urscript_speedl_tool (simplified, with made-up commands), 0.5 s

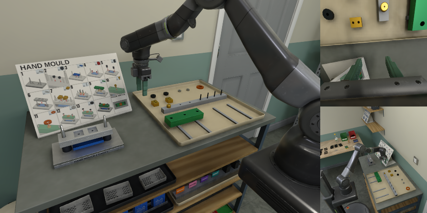R -76 372 832, 0 100 0, 47 0 -88, 56. Base. Camera 499, 1 48 88, 100 -3 0

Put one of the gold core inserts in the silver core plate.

speedl(in_tool([0.173, -0.087, 0.091, -0.01, 0.00, 0.01]), a=5)
rq_move(125)
set_base([0.000, 0.000, 0.000])
